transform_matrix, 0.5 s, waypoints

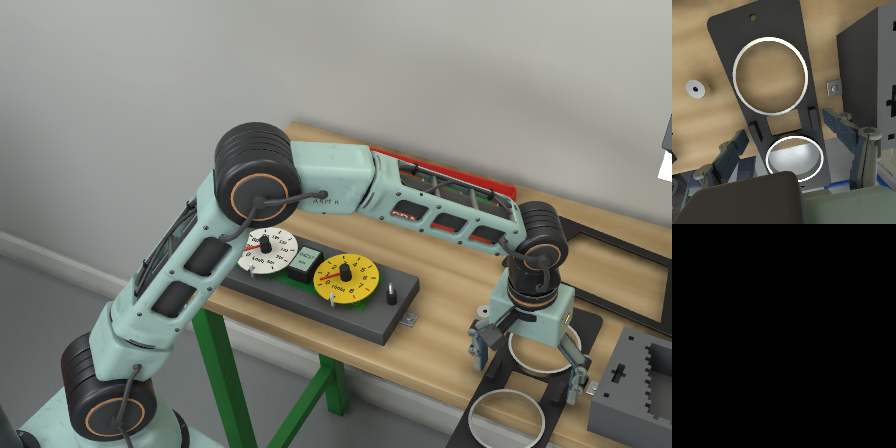R 422 -382 -9, -1 0 -100, 13 -99 0, 123. Base. Camera -358 -755 1163, 53 47 -70, 59 -80 -9
matrix: 0.992 0.128 -0.008 0.422 0.128 -0.992 -0.003 -0.382 -0.008 0.002 -1.000 -0.009; gripper: 0.123
base: 0.000 0.000 0.000

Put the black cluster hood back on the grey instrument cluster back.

gripper: 0.096
